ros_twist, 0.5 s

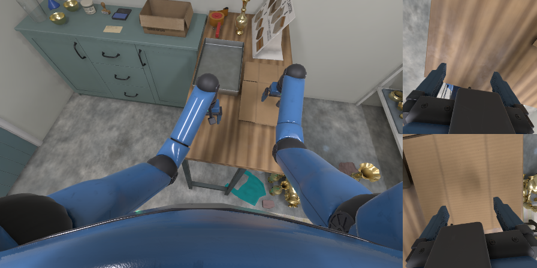R 669 -359 90, 24 -4 -97, -15 -99 0, 94. L 531 -23 117, 0 0 -100, 0 -100 0, 94. Base. Head 0 62. Camera 94 -1 806, 47 0 -88, 0 -100 0

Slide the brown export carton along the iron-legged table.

right_twist: {linear: {x: 0.004, y: 0.011, z: -0.095}, angular: {x: 0.02, y: 0.00, z: -0.02}}
right_gripper: {position: 0.094}
left_twist: {linear: {x: 0.000, y: 0.000, z: 0.000}, angular: {x: 0.00, y: 0.00, z: 0.00}}
left_gripper: {position: 0.094}
cmd_vel: {linear: {x: 0.000, y: 0.000}, angular: {z: 0.000}}
head: {pan: 0.00, tilt: 0.00}
